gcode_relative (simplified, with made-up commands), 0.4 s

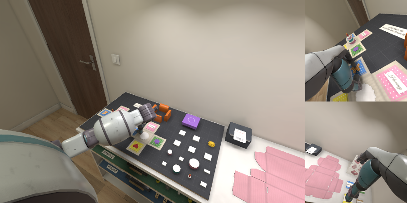R 631 -441 534, 0 0 -100, 100 0 0, 119, tips 21 -14 152, 30 130 154, 6 130 155. L 537 534 22, 0 0 -100, 16 -99 0, 18, tips 25 -31 133, 25 -85 135, 9 -54 91. Base. Head 39 37. Camera 141 55 723, 62 51 -60, 63 -77 0

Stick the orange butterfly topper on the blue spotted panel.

T2 G91 G1 X0.1 Y-2.9 Z-7.3
